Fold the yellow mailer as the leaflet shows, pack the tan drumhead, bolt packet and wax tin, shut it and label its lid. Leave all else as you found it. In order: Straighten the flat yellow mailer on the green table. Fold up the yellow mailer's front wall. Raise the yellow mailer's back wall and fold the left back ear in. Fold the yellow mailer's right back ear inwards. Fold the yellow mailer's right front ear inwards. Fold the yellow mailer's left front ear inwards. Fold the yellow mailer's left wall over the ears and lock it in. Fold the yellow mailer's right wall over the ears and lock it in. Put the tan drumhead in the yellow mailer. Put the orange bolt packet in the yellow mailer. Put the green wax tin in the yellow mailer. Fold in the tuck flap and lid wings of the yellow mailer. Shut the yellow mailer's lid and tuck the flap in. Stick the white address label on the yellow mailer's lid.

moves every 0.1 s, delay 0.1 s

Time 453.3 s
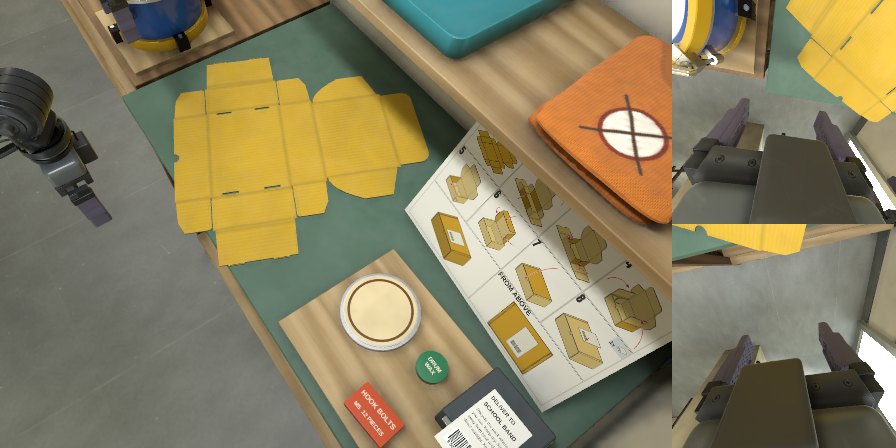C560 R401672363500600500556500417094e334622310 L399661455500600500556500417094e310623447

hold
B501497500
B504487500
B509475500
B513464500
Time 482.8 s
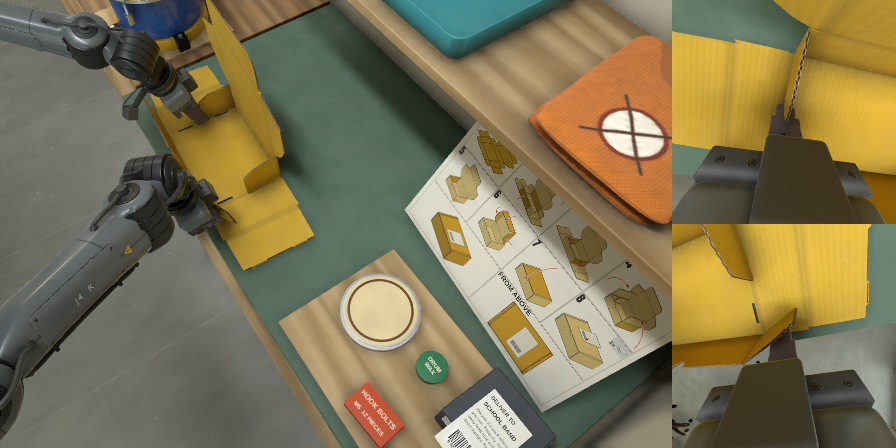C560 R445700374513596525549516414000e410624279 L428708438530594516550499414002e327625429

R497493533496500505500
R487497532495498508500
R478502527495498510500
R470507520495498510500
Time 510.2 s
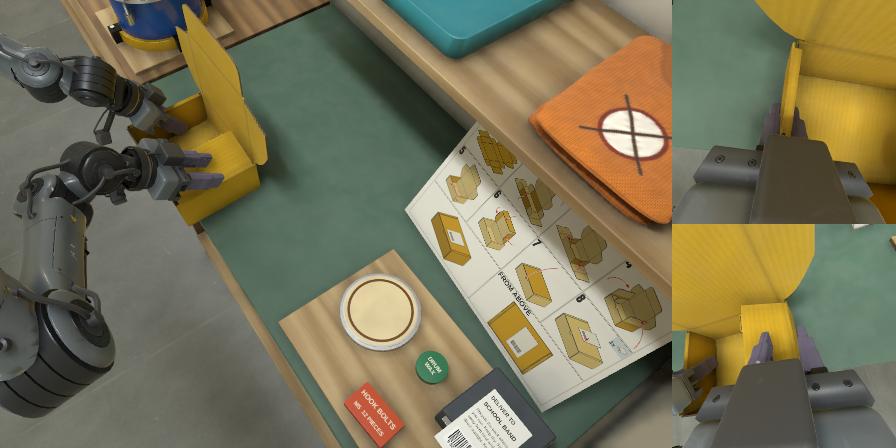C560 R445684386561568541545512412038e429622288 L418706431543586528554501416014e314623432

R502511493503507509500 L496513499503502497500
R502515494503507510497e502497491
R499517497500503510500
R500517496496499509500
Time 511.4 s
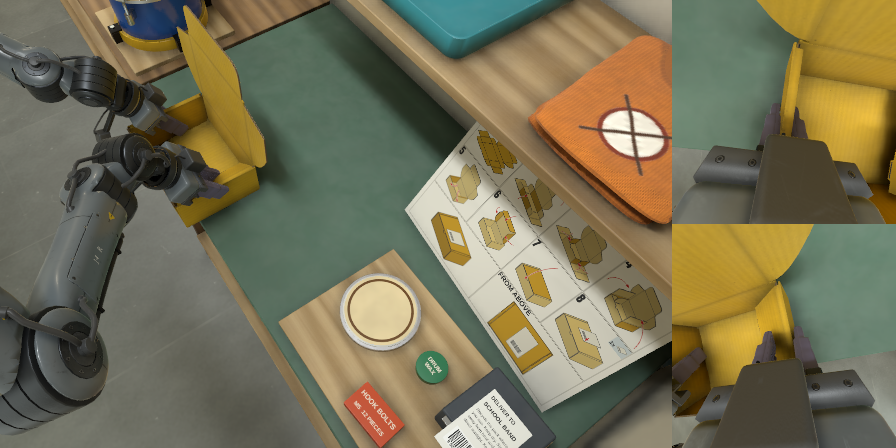C560 R446694385542583537551512415029e431619281 L418706431543586528554501416013e314623432

hold
R499510500499499500500
R500517501499498500500
R500520501499497500500
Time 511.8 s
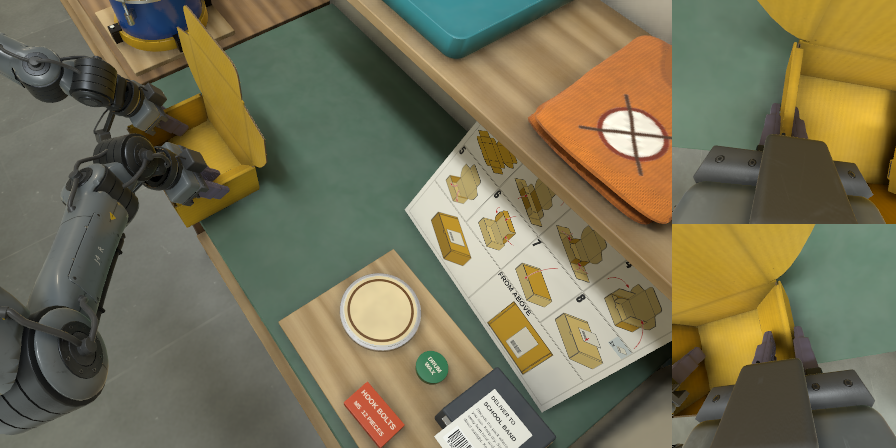C560 R447696385541583537552512415029e431619282 L418706431543586528554501416013e314623432

R500519501
R501519501499498499500
R501518500497498498481
R502512496490499494500e505502518
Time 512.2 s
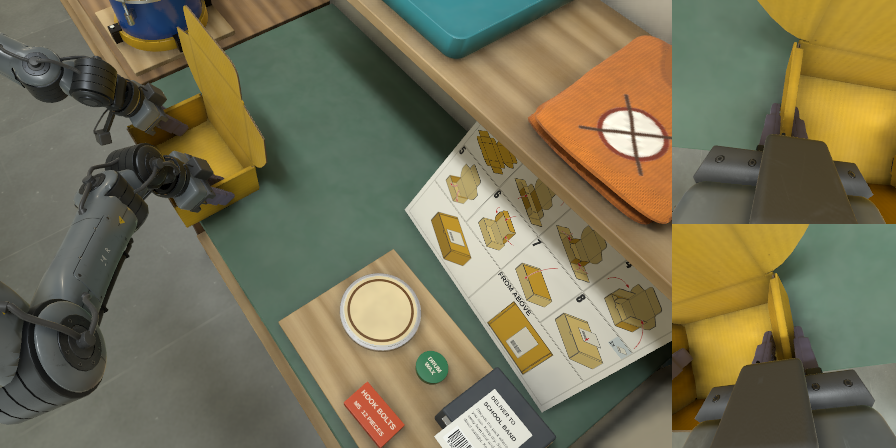C560 R448703386541584537554510417029e429621285 L418706431543586528554501416013e314623432

R504507491484499490490
R505505490488500492490
R505504489494501496490
R504504491495501498490
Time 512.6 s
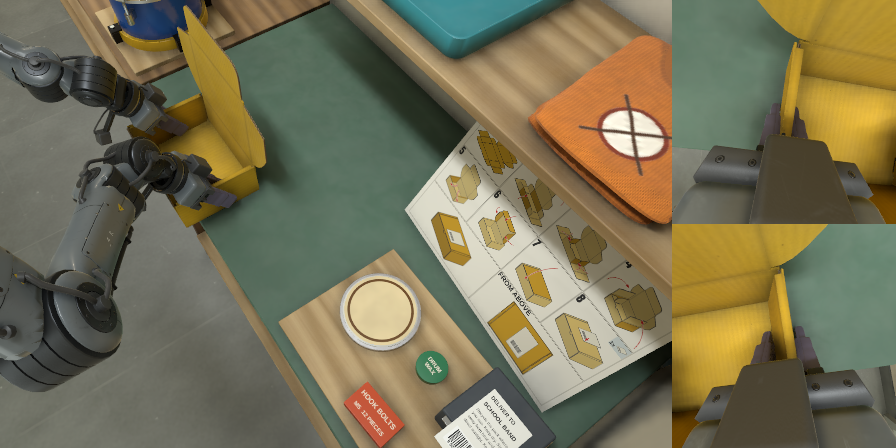C560 R449704385547584528556496417016e432620289 L418706431543586528554501416013e314623432

R501504495494501498492
R500501498496501498478
hold
hold
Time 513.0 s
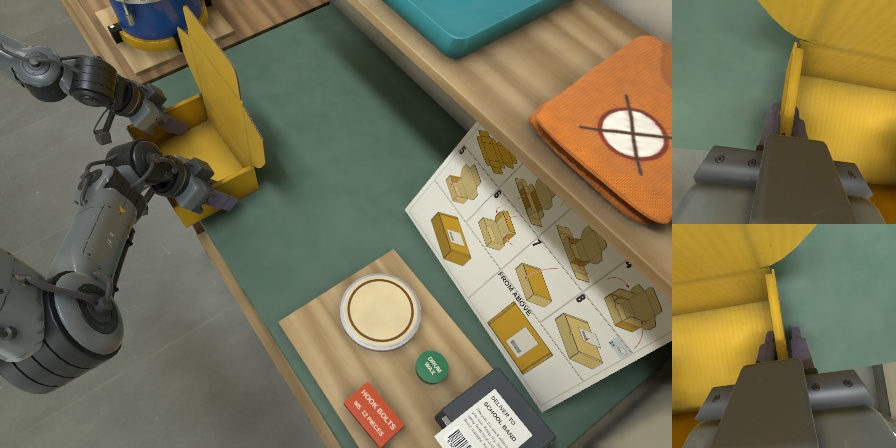C560 R449705384549584524555492417017e432621291 L418706431543586528553501415013e314623433

R500500498
R500501497499500499500
hold
hold
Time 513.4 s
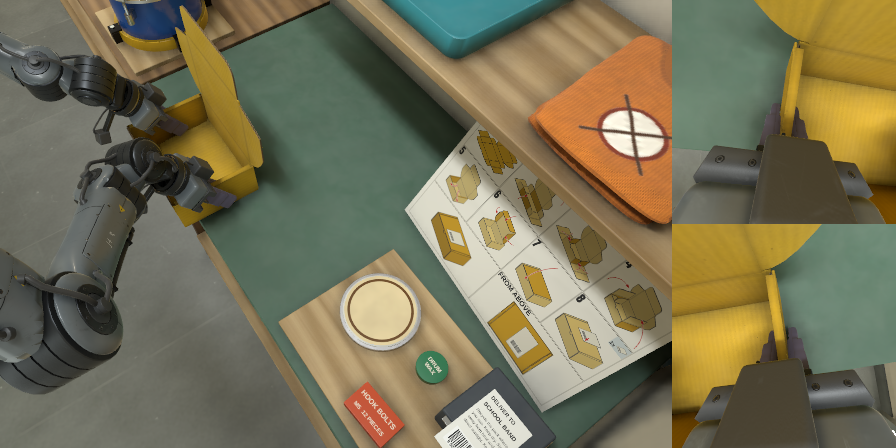C560 R449704384548584526555494417014e432620290 L418706431543586527553500415013e314623433

R499500499500500500500 L499501499500500500500
hold
R500501498 L500500499
hold
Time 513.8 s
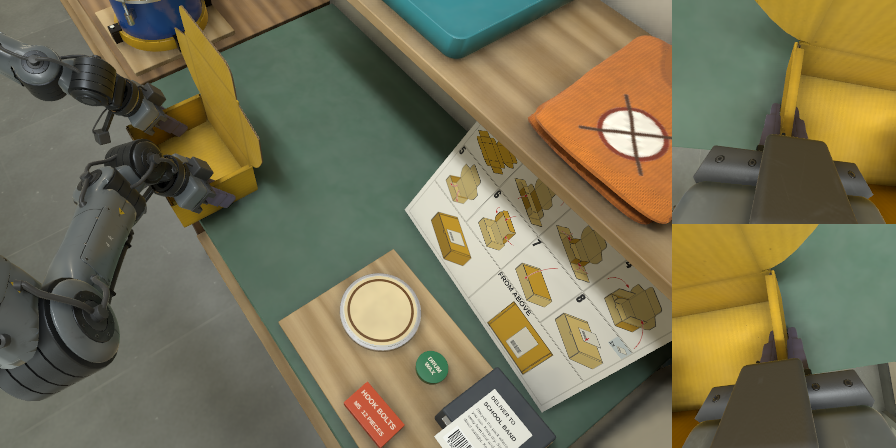C560 R448704384547584527555496417013e432621289 L418706430543586527553500415013e314623432

hold
R502501498497500498500 L500503501502501499500
R503501498496500497500 L500506501503501498500
R505501498495500496500 L500510502504501498500
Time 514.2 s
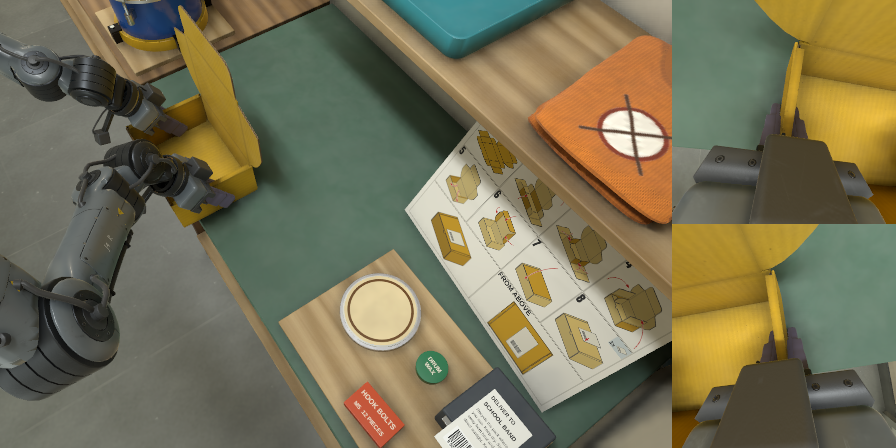C560 R448704384547584527555495417013e432620289 L418706430543586527554500416013e314623432

R505502497494500496500 L500512502505502497500
R505502497 L500513502
hold
R505502497496501496500
hold
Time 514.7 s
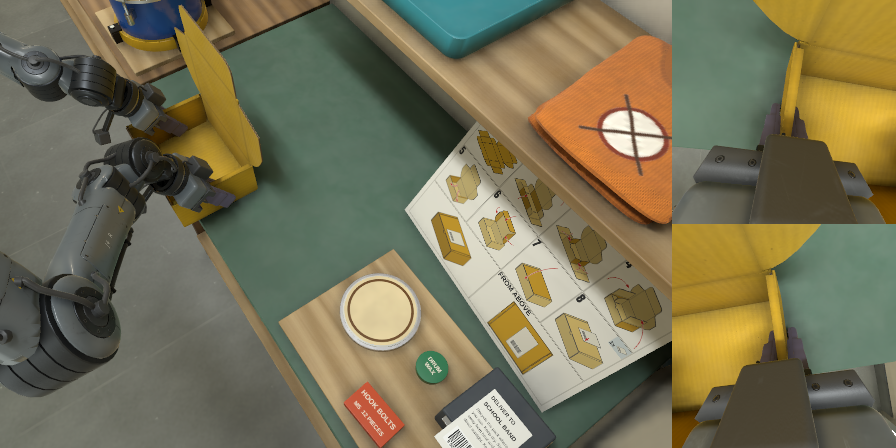C560 R449704384547584526556494417014e432620290 L418706430543586527553500415013e314623432

R505501497 L499513502505502497500
hold
hold
R505507497496501496508
R505512497
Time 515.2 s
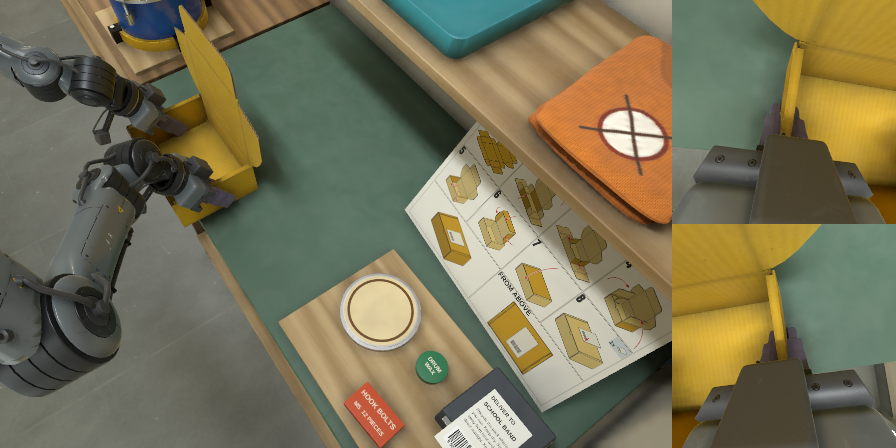C560 R449704384548584526556494417014e432621290 L418706430543586527553500415013e314623432

R504515497
R503518497
R503517498496500497508
hold
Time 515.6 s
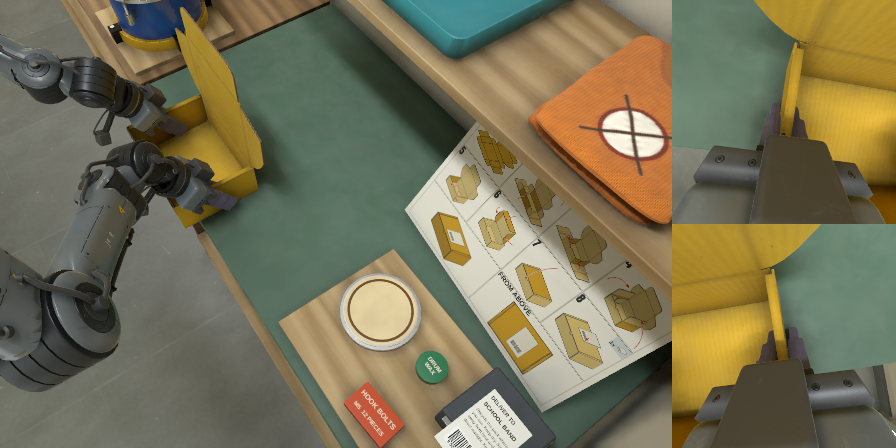C560 R449706384548584524555492417017e431621291 L418706430543586528554501416013e315623432

hold
hold
R503510498499501496490
R504506498
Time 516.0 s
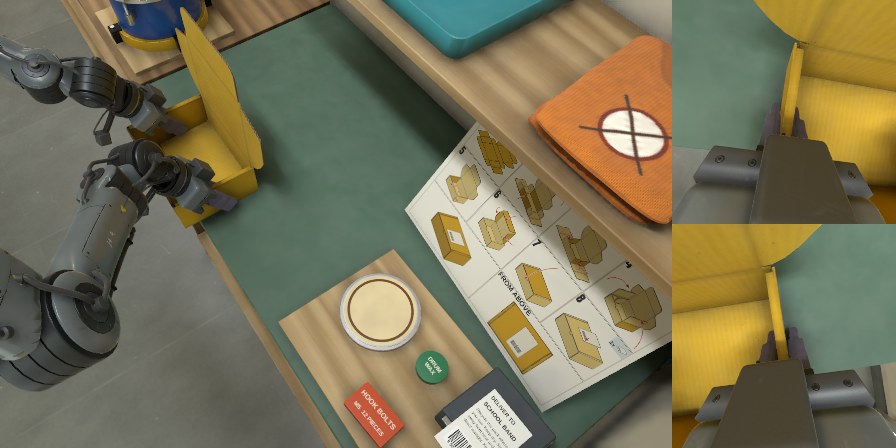C560 R449706384547585523556491417017e431621291 L418706430543586528554501416013e314623432

R504502498
R504499498
R504498498 L499513502
R505500497499500496492
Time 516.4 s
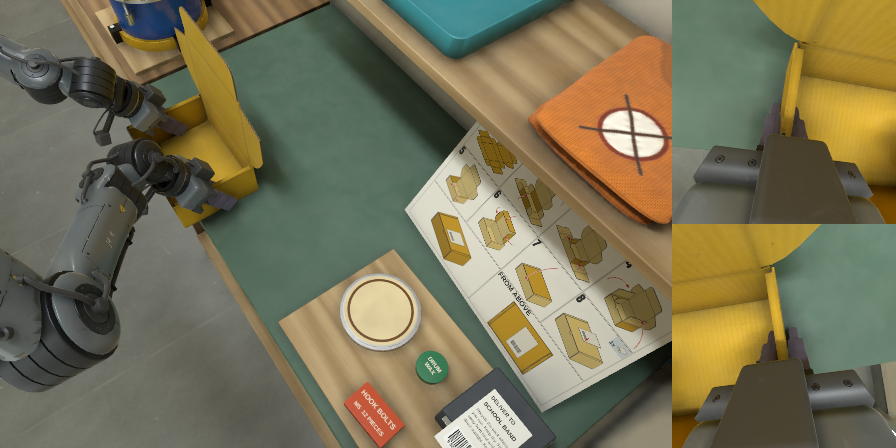C560 R449705384548585523555492417015e431621291 L418706430543586528554501416013e314623432

R505501497499500496492
R505501497498500496493 L499513502
hold
hold
hold
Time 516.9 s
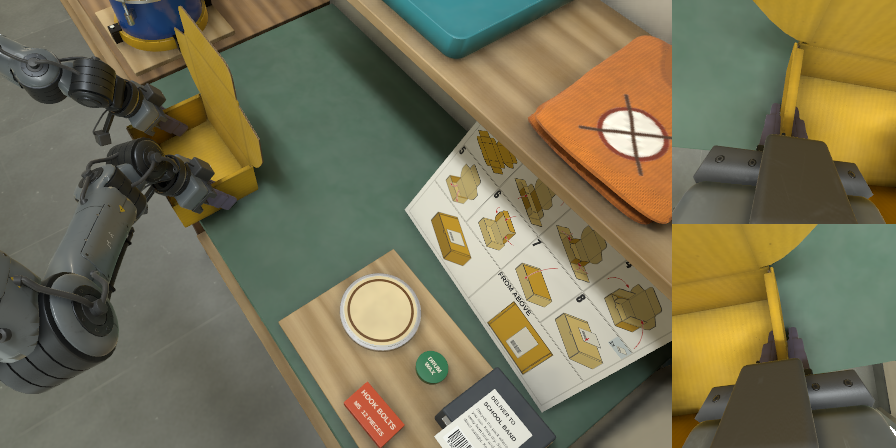C560 R449705384547585524555493417015e431621291 L418706430543586528554501416013e314623432

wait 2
R505505497498500496508
R504509498
R504511499499500496508
R503514499
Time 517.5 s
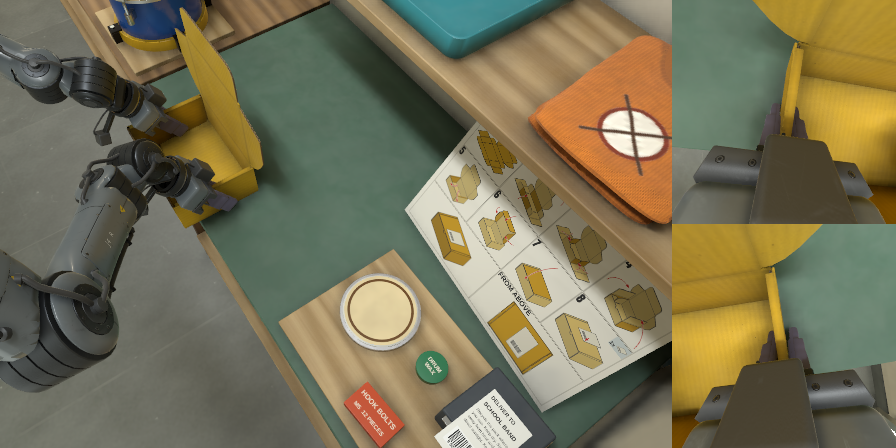C560 R449706384548585523555492417017e431621291 L418706430543586528553501415013e315623432

R503515499
hold
hold
R517509498499500496490 L512508500
R531505497 L525504499503501496500
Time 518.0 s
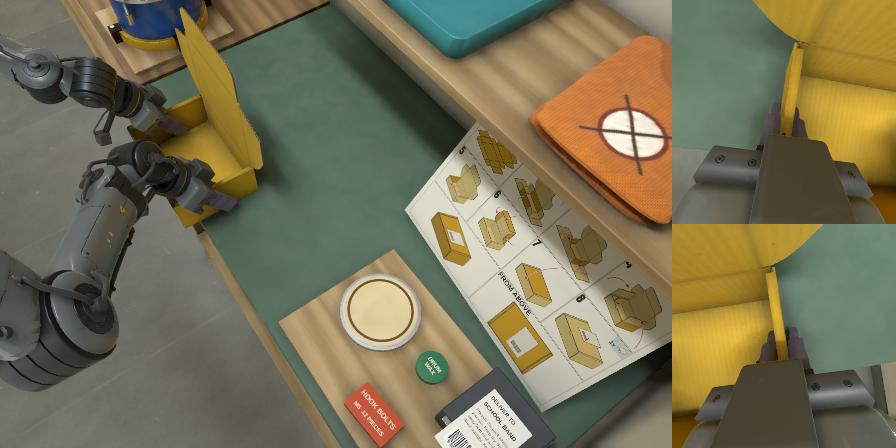C560 R449706384548585523555491417017e431621291 L418706430542586529553502415013e316623432

R544504495e511495499 L538503497
R546503493500500496500 L540502495
R541504494 L535502495503501497500
R536504494499500497516 L530503495503501498519
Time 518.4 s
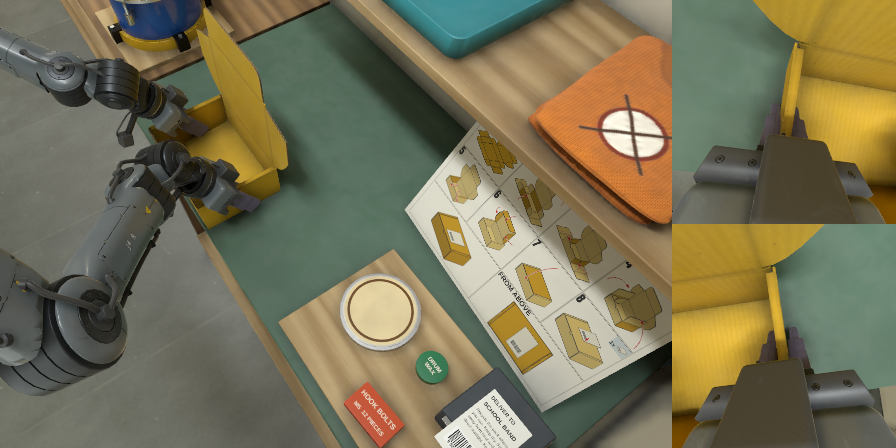C560 R464706383548584525556492418016e434619288 L433706429543585530555501416013e329626428

R525504494 L520503497
hold
hold
hold
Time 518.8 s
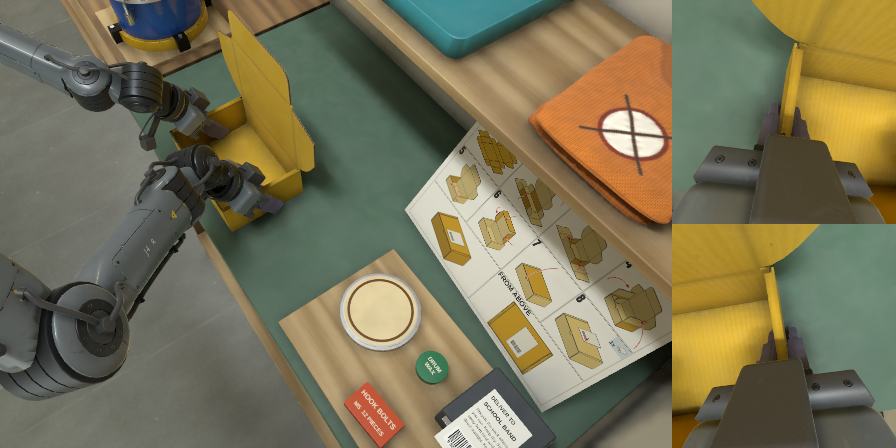C560 R471706382547585525556493418018e435619288 L440706428544585530554502416031e334626426

hold
R501503499 L497503499
R500494499501500499500 L498494499501500499500
R499484500504500501500 L498484499500499498500
